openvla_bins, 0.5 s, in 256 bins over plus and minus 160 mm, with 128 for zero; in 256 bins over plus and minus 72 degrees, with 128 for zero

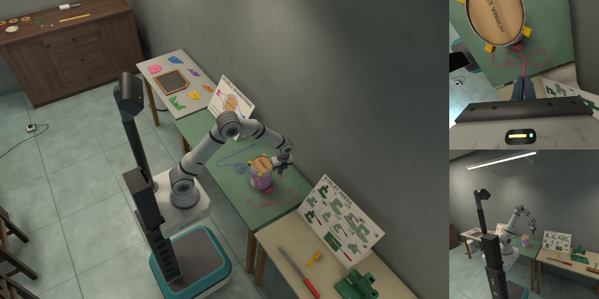R 310 124 1809, 2 65 76, 97 -21 16, 3. Base. Camera 1718, -2 -65 -76

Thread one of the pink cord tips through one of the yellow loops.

128 128 128 128 128 128 0 128 128 128
